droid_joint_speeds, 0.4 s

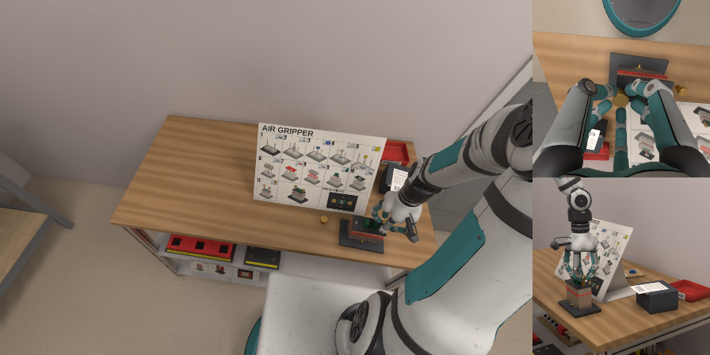R joints 19 17 135 0 28 -59, 408 -118 137, 0 0 -100, 76 65 0, 31, tips 0 -23 146, 22 -7 147, 14 19 146, -14 19 147, -22 -7 147. Torso joints 782. Base. Camera 13 198 867, 56 9 -82, 16 -99 0

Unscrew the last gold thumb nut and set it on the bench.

[0.00, 0.01, -0.01, -0.01, 0.01, 1.97, 0.80, 0.000, 0.000, 0.000, 0.000, 0.000, 0.000, 0.000, 0.000, 0.000, 0.000, 0.000, 0.000, 0.000, 0.000, 0.000, 0.000, 0.000, 0.000, 0.000]
